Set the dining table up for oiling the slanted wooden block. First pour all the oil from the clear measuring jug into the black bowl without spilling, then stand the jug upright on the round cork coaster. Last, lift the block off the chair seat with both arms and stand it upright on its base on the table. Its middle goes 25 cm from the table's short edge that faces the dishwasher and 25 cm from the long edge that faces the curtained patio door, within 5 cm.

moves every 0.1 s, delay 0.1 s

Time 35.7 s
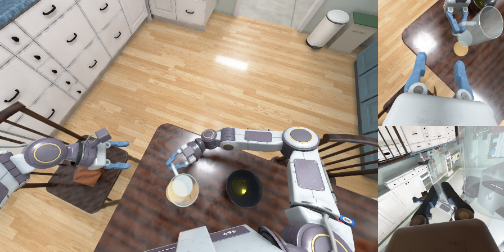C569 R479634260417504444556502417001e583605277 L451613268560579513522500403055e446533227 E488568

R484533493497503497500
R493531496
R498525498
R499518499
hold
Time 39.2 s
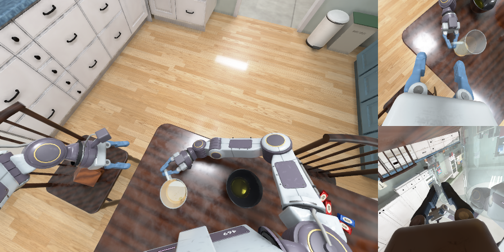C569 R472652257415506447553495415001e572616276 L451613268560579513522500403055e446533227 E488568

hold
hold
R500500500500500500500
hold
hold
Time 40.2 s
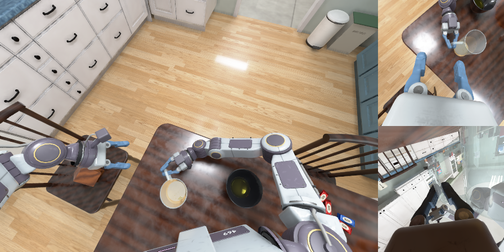C569 R472652257416505447553494415001e572616276 L451613268560579513522500403055e446533227 E488568

R500500500500500500530
hold
hold
hold
hold
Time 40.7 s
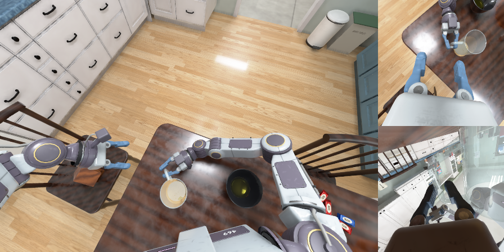C569 R472652257416505447553494415019e572616276 L451613268560579513522500403055e446533227 E488568

hold
hold
R502500501501500500500
R504500502502500501500
R509501505
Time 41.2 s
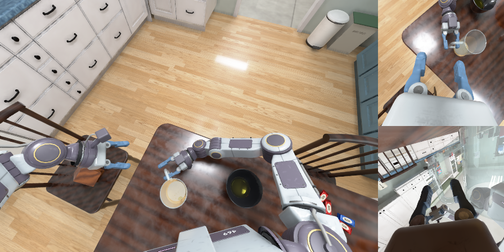C569 R473652257416506447553495415036e572616276 L451613268560579513522500403055e446533227 E488568

R513501508
R519500512
R525499515
R530498518
R534497520500499500503
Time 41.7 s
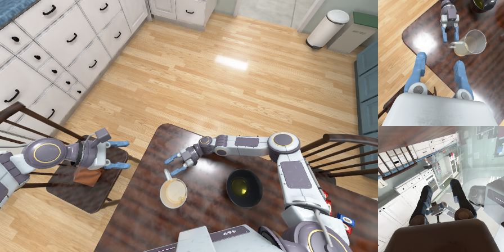C569 R480652262415506447553496415036e577614276 L451613268560579513522500403055e446533227 E488568

R534490520
R532481519500499500506
R527468516
R521457512500500500506
R515454505503498501500
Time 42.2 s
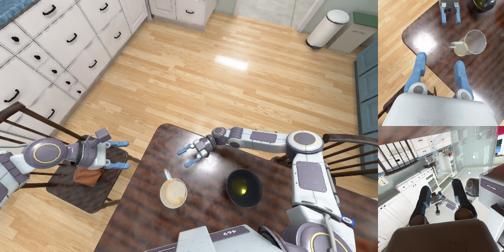C569 R493644270416506447553496415043e587607275 L451613268560579513522500403055e446533227 E488568

R510459498509495502507
R507475489517490503500
R504494481525485504503
R504511476532481506500
R506523475537478507500
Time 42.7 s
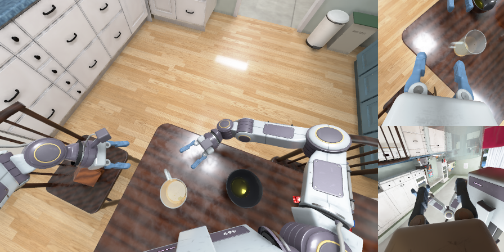C569 R497633267422516439563517424055e593595275 L451613268560579513522500403055e446533227 E488568

R511528479540476509500
R516529485541475510500e481471508
R521525493541474511500e487470505
R525521501541474512500
R527514509540473514500
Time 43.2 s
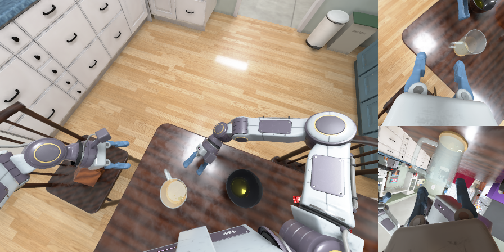C569 R504644260440544433575561473055e586583278 L451613268560579513522500403055e446533227 E488568

R529509515540473515500
R529502520539473515500
R529495524539473516500
R528487527538473516500
R526480529538473517500
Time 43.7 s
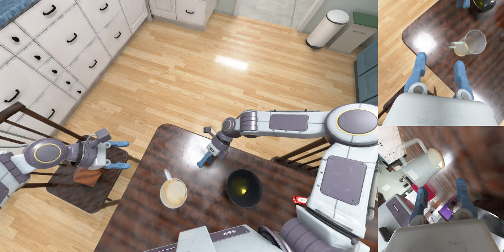C569 R516646267451567445554573541055e585569276 L451614268560579513522500403055e446533227 E488568

R524472530538473517500
R521466529538473517500
R519459527538473517500e523473467
R516454524539473517500
R513452520537474516500
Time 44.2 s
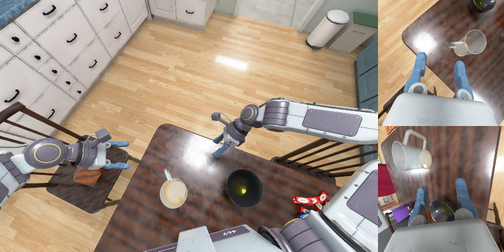C569 R526632280449579467510543590055e593554265 L451614268560579513522500403055e446533227 E488568

R510454516533477514500
R507462512526482511500
R505471508519487508500
R502482505512492505500
R501491502
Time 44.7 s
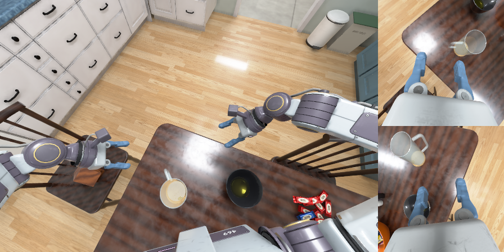C569 R530615286441579485478502598055e602548251 L451613268560579513522500403055e446533227 E488568

hold
hold
hold
B501501501
B504504506
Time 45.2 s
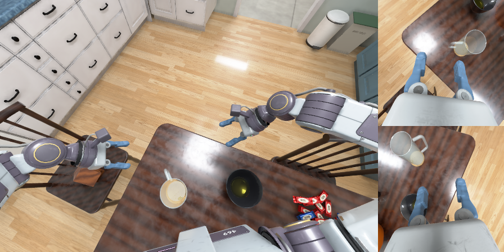C569 R530614286440579486476499597055e603548250 L451613268560579513522500403055e446533227 E488568

B510510516
B518517527
B525524537
B530530546
B535536554
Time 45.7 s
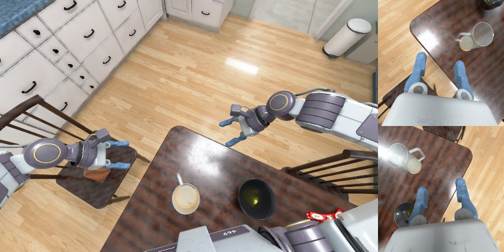C568 R530613295440579486476499597055e605547256 L451613277560579514523500403055e448532236 E488568

B539540561
B543544566
B545547570
B546549572
B546549573
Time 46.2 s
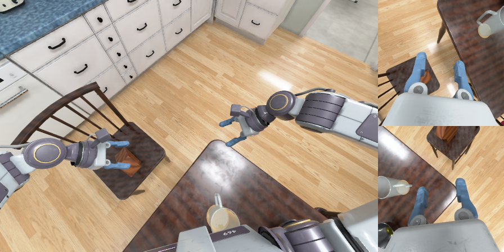C568 R526613291440579486475499597055e603547250 L447612272560579514523500403055e446532231 E488568

B545548572
B544546570
B541543566
B538540560
B534535553
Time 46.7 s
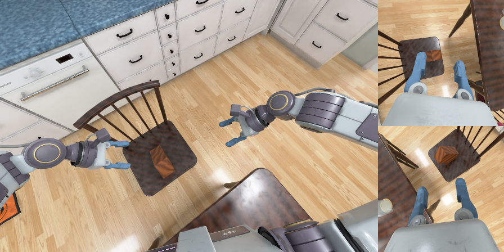C568 R526612288440579486476499597055e604547248 L448612270560579514523500403055e446531229 E488568

B529529544
B523523535
B517516526
B510509515
hold
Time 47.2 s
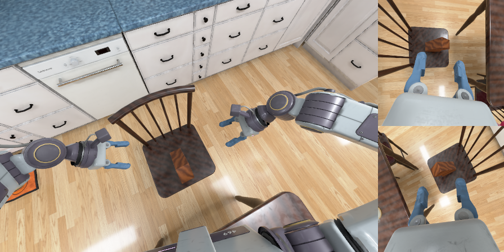C568 R529614287440579487477499597055e603548249 L450613270560579513521500402055e446533229 E488568

hold
hold
hold
hold
hold
